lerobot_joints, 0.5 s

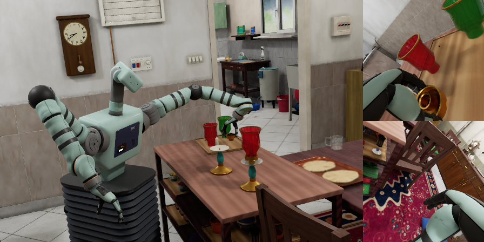R joints 20 146 -51 135 42 1 84, 353 -435 84, -9 1 -100, 100 1 -9, 81, tips 13 -10 103, 18 89 104, 3 90 105. L joints 109 87 -125 62 -111 132 -59, 417 584 91, 0 0 -100, 100 6 0, 48, tips 13 -7 105, 19 -68 106, 3 -67 105. Torso joints 156. Base. Camera 1194 -1358 683, -48 85 -23, 88 47 -9
{"right_j1.pos": 19.6, "right_j2.pos": 145.8, "right_j3.pos": -50.8, "right_j4.pos": 134.8, "right_j5.pos": 41.6, "right_j6.pos": 1.0, "right_j7.pos": 84.3, "right_grip.pos": 100, "right_thumb_x.pos": 12.7, "right_thumb_y.pos": -10.4, "right_thumb_z.pos": 103.3, "right_index_x.pos": 17.8, "right_index_y.pos": 89.0, "right_index_z.pos": 104.3, "right_middle_x.pos": 3.4, "right_middle_y.pos": 89.6, "right_middle_z.pos": 105.3, "left_j1.pos": 108.7, "left_j2.pos": 86.5, "left_j3.pos": -124.6, "left_j4.pos": 62.4, "left_j5.pos": -110.8, "left_j6.pos": 132.0, "left_j7.pos": -58.8, "left_grip.pos": 59, "left_thumb_x.pos": 12.6, "left_thumb_y.pos": -7.0, "left_thumb_z.pos": 105.0, "left_index_x.pos": 18.7, "left_index_y.pos": -67.5, "left_index_z.pos": 105.5, "left_middle_x.pos": 3.5, "left_middle_y.pos": -67.0, "left_middle_z.pos": 105.0, "t1.pos": 156.4, "forward.pos": 0.0, "left.pos": 0.0, "turn_left.pos": 0.0}

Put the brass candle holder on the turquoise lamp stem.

{"right_j1.pos": 19.6, "right_j2.pos": 145.8, "right_j3.pos": -50.8, "right_j4.pos": 134.8, "right_j5.pos": 41.6, "right_j6.pos": 1.0, "right_j7.pos": 84.3, "right_grip.pos": 100, "right_thumb_x.pos": 12.7, "right_thumb_y.pos": -10.4, "right_thumb_z.pos": 103.3, "right_index_x.pos": 17.8, "right_index_y.pos": 89.0, "right_index_z.pos": 104.3, "right_middle_x.pos": 3.4, "right_middle_y.pos": 89.6, "right_middle_z.pos": 105.3, "left_j1.pos": 108.7, "left_j2.pos": 86.3, "left_j3.pos": -123.6, "left_j4.pos": 62.3, "left_j5.pos": -109.1, "left_j6.pos": 134.5, "left_j7.pos": -54.6, "left_grip.pos": 41, "left_thumb_x.pos": 16.7, "left_thumb_y.pos": -51.6, "left_thumb_z.pos": 90.8, "left_index_x.pos": 17.0, "left_index_y.pos": -36.7, "left_index_z.pos": 96.5, "left_middle_x.pos": 3.4, "left_middle_y.pos": -51.4, "left_middle_z.pos": 100.9, "t1.pos": 156.5, "forward.pos": -0.1, "left.pos": -0.1, "turn_left.pos": 0.0}
